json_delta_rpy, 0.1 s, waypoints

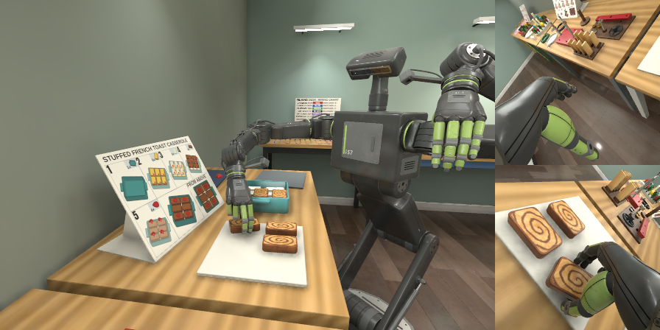R 584 -26 888, -1 0 -100, 33 94 0, 67, tips 15 6 124, 24 87 125, 6 88 125, -10 40 66, -22 39 59. L 352 371 1139, 1 0 -100, -91 -42 -1, 96, tips 15 12 123, 21 -106 124, 4 -106 125, -13 -107 122, -28 -104 102. Base. Camera 954 623 1247, -49 -84 -23, -86 51 0

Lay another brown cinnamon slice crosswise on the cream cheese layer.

{"right": {"position": {"x": 0.3, "y": -0.2, "z": -0.4}, "rotation": {"roll": -0.3, "pitch": -0.5, "yaw": -0.8}, "grip": 0.62, "thumb": {"thumb_x": 0.0, "thumb_y": 6.0, "thumb_z": 0.0}, "index": {"index_x": 0.0, "index_y": -6.0, "index_z": 0.0}, "middle": {"middle_x": 0.0, "middle_y": -6.0, "middle_z": 0.0}, "ring": {"ring_x": -0.1, "ring_y": -0.1, "ring_z": -0.5}, "little": {"little_x": 0.1, "little_y": -0.1, "little_z": 0.0}}, "left": {"position": {"x": -0.1, "y": -0.5, "z": 0.2}}, "base": {"forward": 0.2, "left": 0.1, "turn_left": 0.0}}
